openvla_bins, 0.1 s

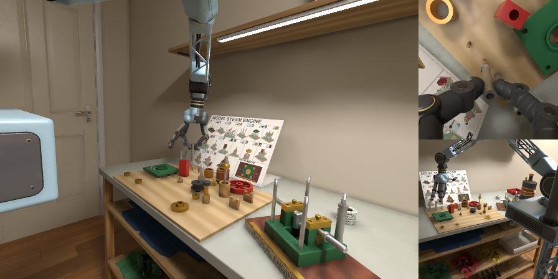R -75 28 943, -11 98 14, -99 -10 -6, 8, tips 0 -16 175, 30 98 175, 0 15 177, -30 106 172. Camera 1096, 5 -99 -15

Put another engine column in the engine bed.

130 126 124 128 130 128 0 128 128 128 128 128 128 128 128 128 128 128 128
